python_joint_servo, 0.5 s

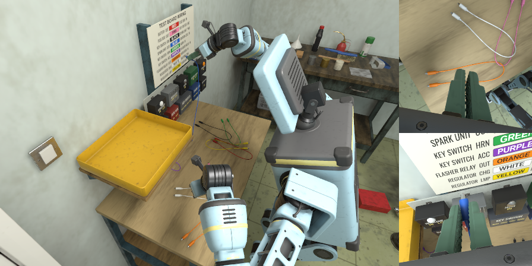R joints 147 26 -81 80 71 -85 51, 637 -145 542, 82 2 -57, 2 -100 1, 11. L joints 118 87 -65 140 -74 83 -164, 352 299 276, 34 -28 -90, -64 -77 0, 4. Torso joints 427. Base. Camera 143 738 981, 34 -67 -66, -89 -46 1
right.servo_j([2.558, 0.460, -1.408, 1.391, 1.233, -1.476, 0.898])
right.gripper.move(0.011)
left.servo_j([2.060, 1.526, -1.128, 2.446, -1.296, 1.445, -2.864])
left.gripper.move(0.004)
torso.move(0.427)
base.move(0.000, 0.000, 0.000)

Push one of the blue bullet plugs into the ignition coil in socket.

right.servo_j([2.558, 0.459, -1.408, 1.390, 1.234, -1.476, 0.898])
right.gripper.move(0.000)
left.gripper.move(0.007)
